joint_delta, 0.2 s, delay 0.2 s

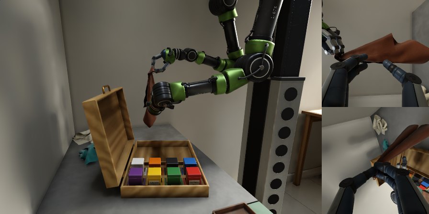R joints -12 -28 133 -12 -13 -152, 488 -120 402, 75 30 -59, -64 11 -76, 0, tips 0 -5 142, 12 5 145, -12 6 145. L joints -3 3 77 55 -71 -105, 497 -25 248, 5 -100 5, 24 -3 -97, 34, tips 0 26 145, 12 -25 147, -12 -25 147. Torso joints 832. Base. Camera 530 827 399, -8 -97 -22, -100 9 0

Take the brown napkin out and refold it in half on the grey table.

R500500500500500500500t500509496i500492497m500492497 L500536447518514307501t500501500i500500500m500499500 B500500500
